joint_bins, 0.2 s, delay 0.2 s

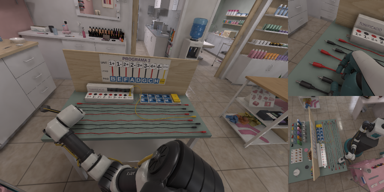R joints 31 -1 96 -20 -81 61, 607 -276 28, 34 22 -92, 54 -84 0, 10, tips 17 29 106, 17 65 108, 6 43 74, -10 41 66, -22 39 60. Torso joints 244. Base. Head -62 34. Camera 95 -82 574, 31 -73 -60, -88 -46 11

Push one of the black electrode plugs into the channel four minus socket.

127 128 123 127 134 130 28 128 128 128 128 128 128 128 128 128 128 128 128 128 128 128 128 128 128 128 128 128
